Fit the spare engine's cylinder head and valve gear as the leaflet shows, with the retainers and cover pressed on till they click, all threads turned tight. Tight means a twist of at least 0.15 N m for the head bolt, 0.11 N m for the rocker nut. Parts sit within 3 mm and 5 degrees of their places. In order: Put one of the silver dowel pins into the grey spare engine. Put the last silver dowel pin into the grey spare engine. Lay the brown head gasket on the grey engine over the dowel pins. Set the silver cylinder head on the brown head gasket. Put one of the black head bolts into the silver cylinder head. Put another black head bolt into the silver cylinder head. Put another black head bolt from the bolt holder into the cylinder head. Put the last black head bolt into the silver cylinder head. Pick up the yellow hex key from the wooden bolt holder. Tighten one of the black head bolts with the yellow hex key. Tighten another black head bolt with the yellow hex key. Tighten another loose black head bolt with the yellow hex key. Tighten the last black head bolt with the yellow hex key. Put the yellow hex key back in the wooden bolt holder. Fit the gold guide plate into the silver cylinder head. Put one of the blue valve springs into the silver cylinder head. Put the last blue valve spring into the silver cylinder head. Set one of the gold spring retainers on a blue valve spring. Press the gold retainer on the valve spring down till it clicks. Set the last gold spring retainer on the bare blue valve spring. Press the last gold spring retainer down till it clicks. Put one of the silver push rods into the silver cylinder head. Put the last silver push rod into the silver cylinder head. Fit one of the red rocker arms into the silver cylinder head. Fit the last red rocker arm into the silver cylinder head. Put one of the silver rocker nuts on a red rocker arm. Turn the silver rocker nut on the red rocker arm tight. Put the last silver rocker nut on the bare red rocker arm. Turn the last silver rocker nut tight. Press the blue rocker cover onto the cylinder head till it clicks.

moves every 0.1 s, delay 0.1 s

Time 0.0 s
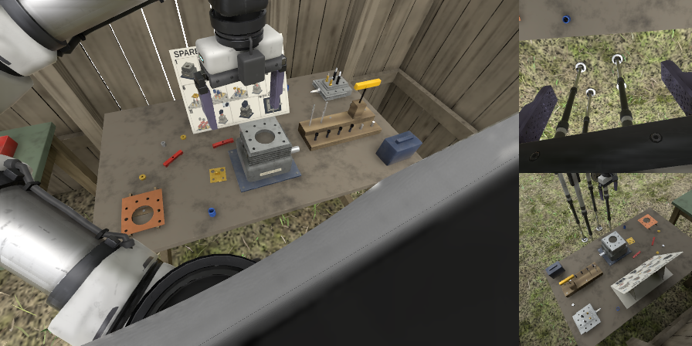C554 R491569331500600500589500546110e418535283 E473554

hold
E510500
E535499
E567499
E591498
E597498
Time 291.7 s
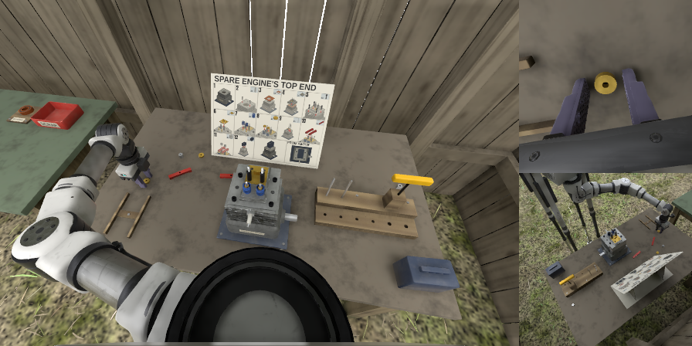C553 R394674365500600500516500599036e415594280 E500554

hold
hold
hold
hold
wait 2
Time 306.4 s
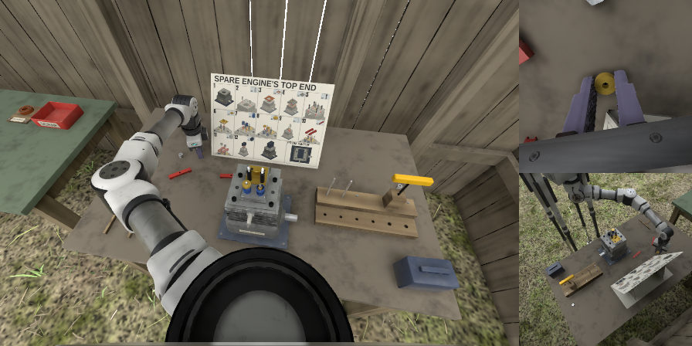C553 R439671396500600500481500598020e431592308 E500554

R511464475500503500500
R516457466500504500500
R519451460500505500500
R520451457499505499500
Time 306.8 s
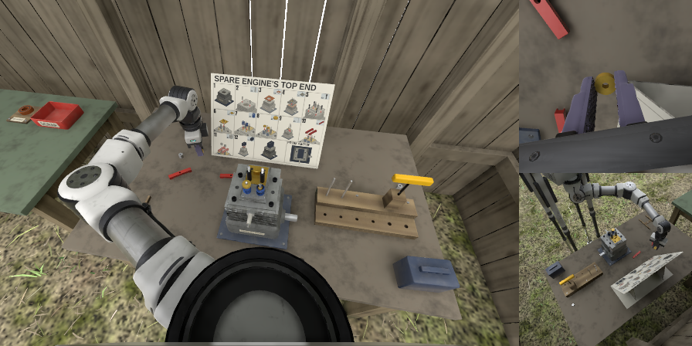C553 R444656386499600501485499599020e421584296 E500554

R520451457499505499500
R520451457499505500500
R520450457499505500500
R521450456499505500500
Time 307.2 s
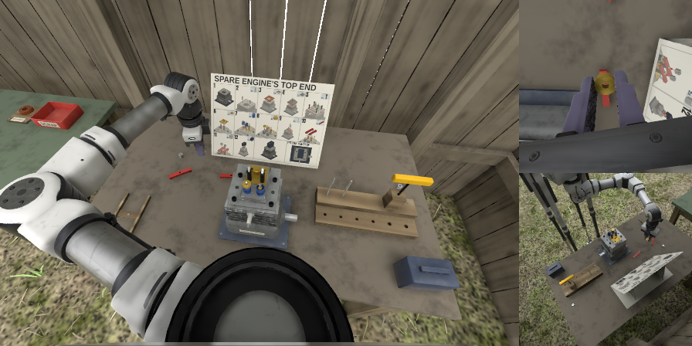C553 R452636369499600501492499600020e415573284 E500554

R521450457499505499500
R521451457499505499500
R523453456499505499500e495480477
R527456456499506500500
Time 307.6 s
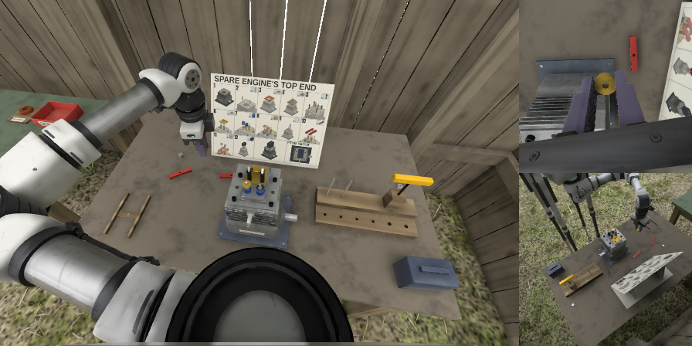C553 R460617352500600501498499600020e412564274 E500554

R534463456499506500500
R542472457499507500500
R550488461499507499500
R555503467499506499500
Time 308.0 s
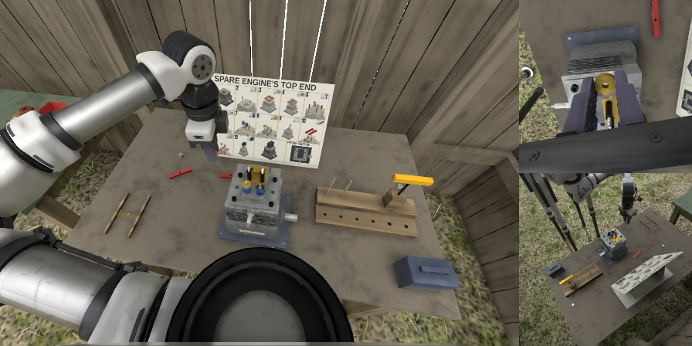C553 R475603335499600501507499600020e412557271 E500554

R554517476499505499500
R548522484500505500500
R535520491
R522513495500502499500
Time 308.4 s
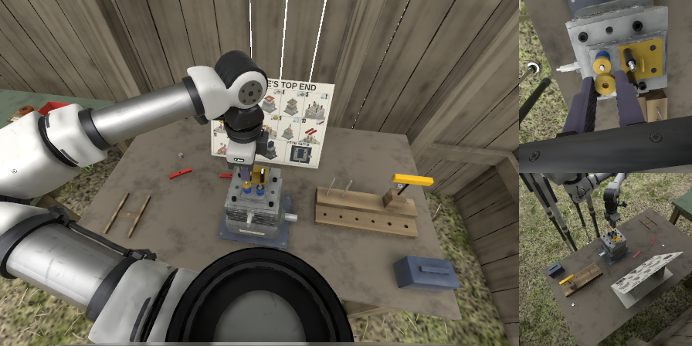C553 R494610326499600500514500599020e416556283 E500554

R510506498
hold
R501500500
hold
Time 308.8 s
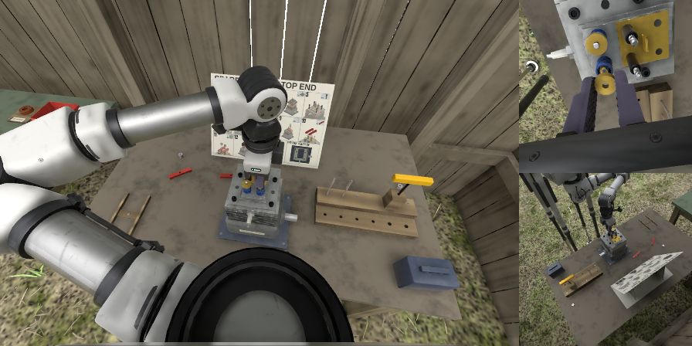C553 R498612325500600500515500599020e417556285 E500554

hold
R499504500
R499509499
R499512499
R500511500
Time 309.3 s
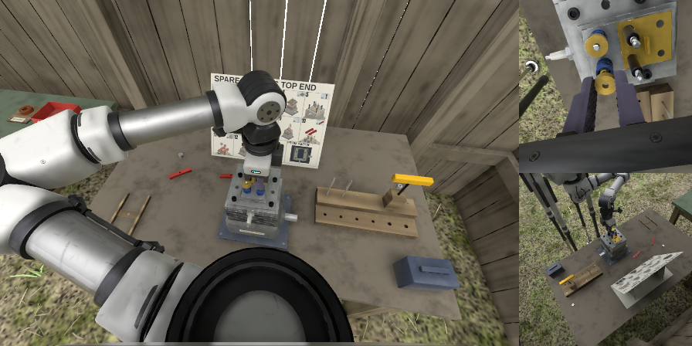C553 R498615325500600500515500599020e417558285 E500554

R500509501
R500509501
hold
hold
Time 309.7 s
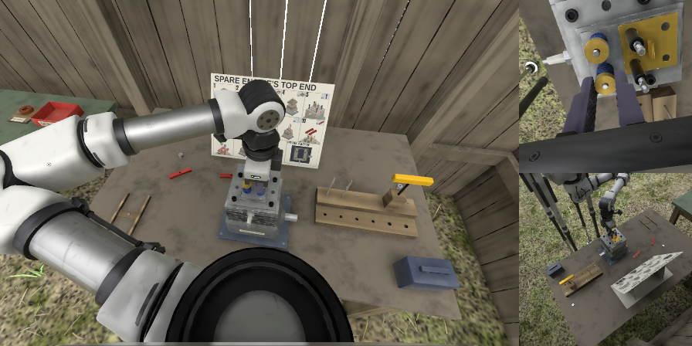C553 R498618325500600500515500599020e416559285 E500554

hold
R500501500500500500510
R500501500500500500507
hold
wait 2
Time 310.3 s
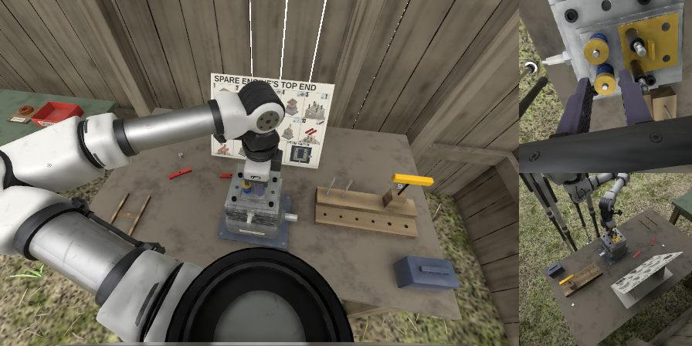C553 R498618325500600500515500599027e416559285 E500554

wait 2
R500498500
R500495500
R500493500
R500494500
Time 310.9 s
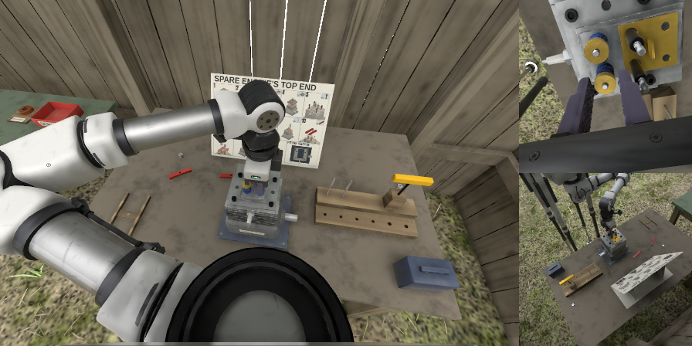C553 R498617324500600500515500599027e416558285 E500554

R500496501
hold
R500500500
R500500499500500500485
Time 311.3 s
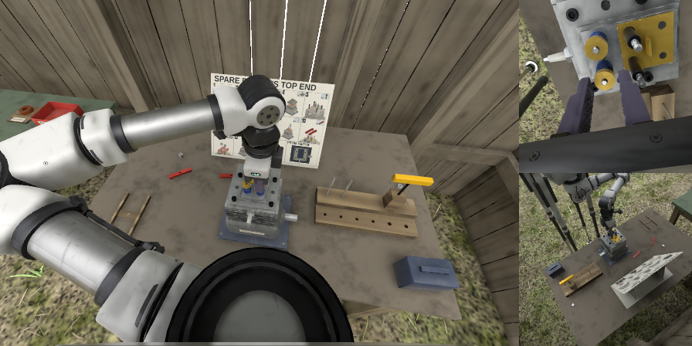C553 R498616325500600500515500599027e417558285 E500554

hold
R500500500
hold
R500501500
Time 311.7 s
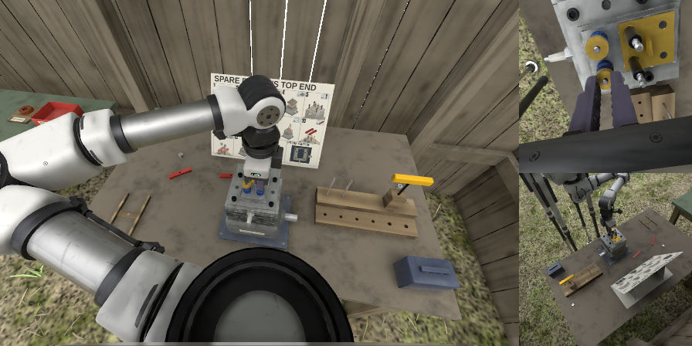C553 R498616325500600500515500599012e417558285 E500554

R500505500
R500509500
R500512500
R500514501
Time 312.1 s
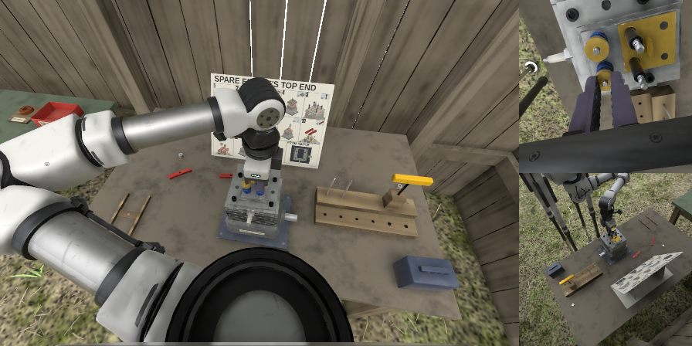C553 R498617325500600500515500599012e416559285 E500554

R500512501
R500507500
R500503500
R500499500500500500515
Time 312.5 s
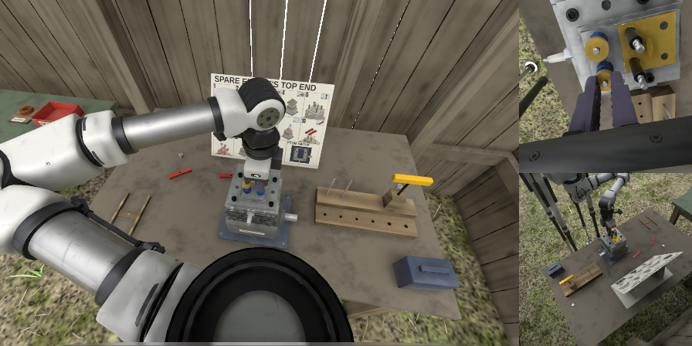C553 R498616325500600500515500599012e417558285 E500554

hold
R500498500
R500499500
R500500500
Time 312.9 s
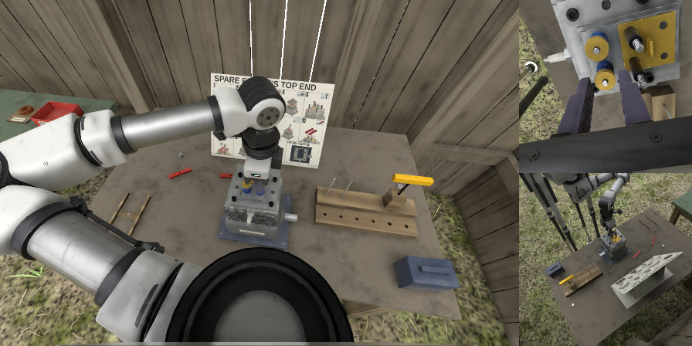C553 R498616325500600500515500599027e417558285 E500554

R500504500
R500507500
R500506501
hold
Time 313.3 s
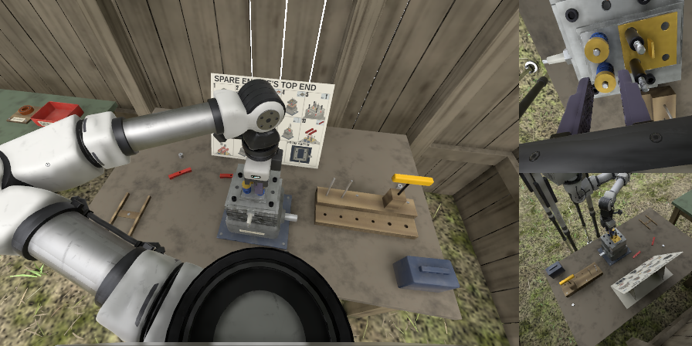C553 R498618325500600500515500599027e416559285 E500554

hold
R500500499500500500473
hold
R500500500
hold
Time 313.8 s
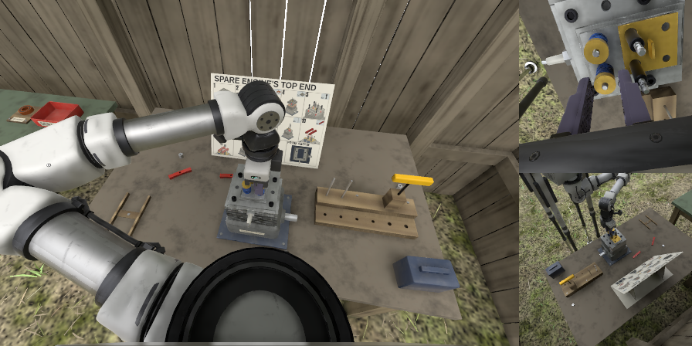C553 R498618325500600500515500599027e416559285 E500554

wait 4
R500499501
R500498501
hold
hold
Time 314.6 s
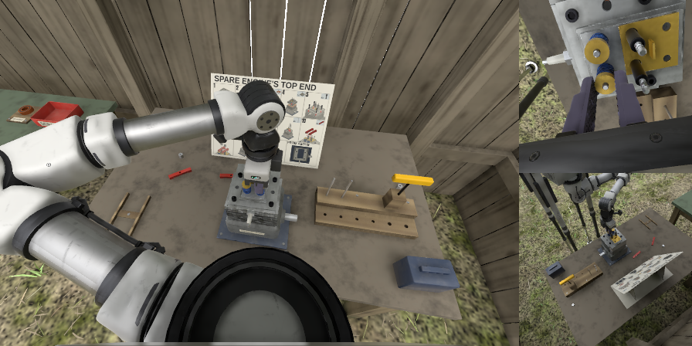C553 R498618324500600500515500599020e416559285 E500554

R500498501501500500510
R500498501501500500507
hold
hold
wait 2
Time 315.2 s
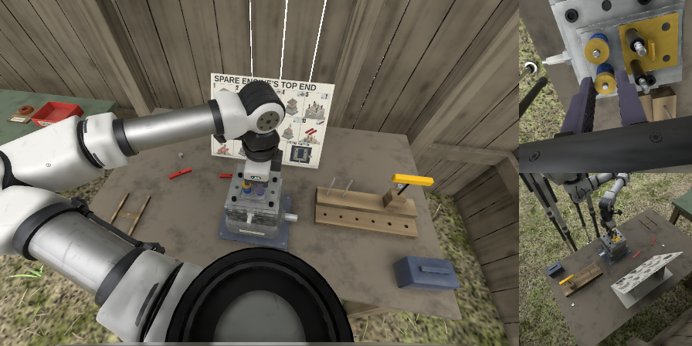C553 R498617325500600500515500599027e416559285 E500554

R500496500
R500489500
R501482500500501500500
R502478500500502500500
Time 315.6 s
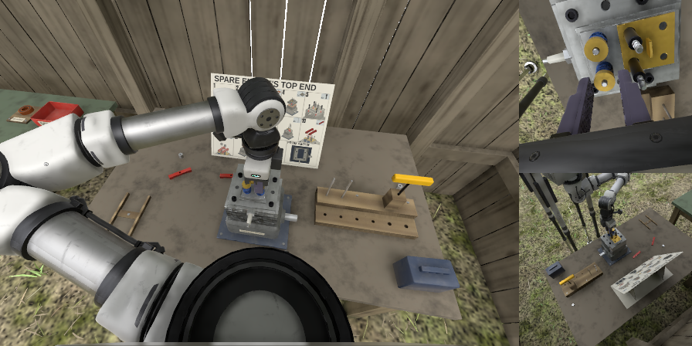C553 R498615325500600501515499599027e417557284 E500554

R510483503500508500495
R521495508499517500500
R535509513499528500500
R547519518500538500500
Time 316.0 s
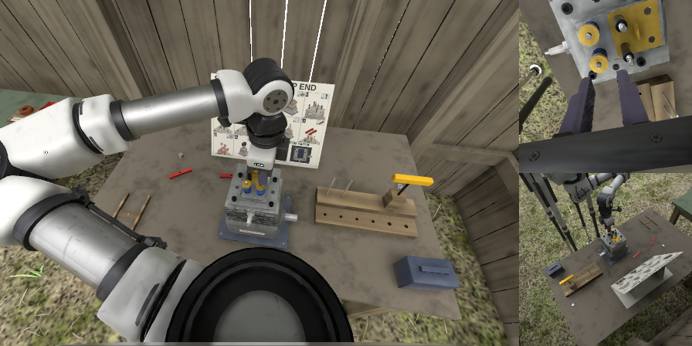C553 R504610327500600500531500595022e422556294 E500554

R556525520500546500500
R560528522500549500500
R561529522500550500500
R561529522501551499500
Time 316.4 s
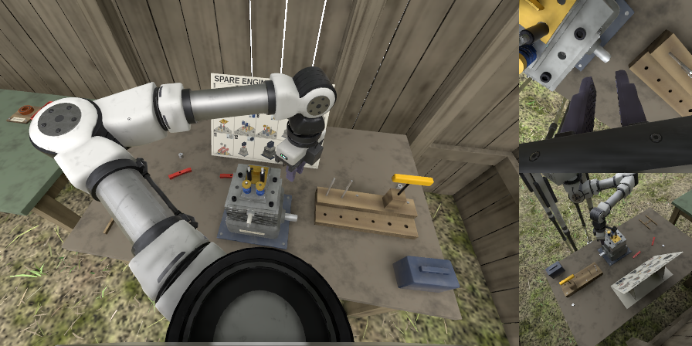C553 R525620335500600499581501559022e440563318 E500554

R557527521501548499500
R551524519500542499500
R540519515500533500500
R527513510501523499500
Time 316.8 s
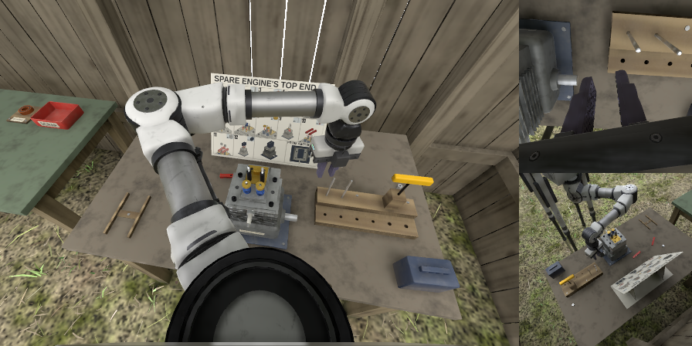C553 R547630343500600499600500500022e459569331 E500554

R514507505501512499500
R505503502500505499500
R501501501500501500500
hold
